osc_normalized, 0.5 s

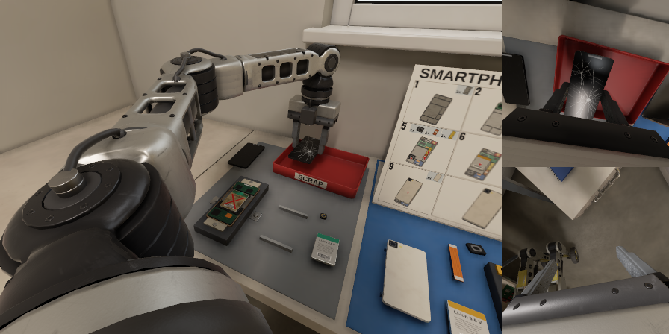R 283 -402 146, 0 0 -100, 0 -100 0, 110. L 474 498 62, 0 0 -100, 52 -86 0, 59. Base. Head 62 34. Camera 81 78 373, 39 73 -56, 88 -47 0

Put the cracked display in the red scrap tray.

[0.000, 0.000, 0.000, 0.000, 0.000, 0.000, -1.00, 0.010, -0.019, -0.224, 0.001, 0.001, -0.014, 0.11, 0.000, 0.000, 0.000, 0.000, 0.000]
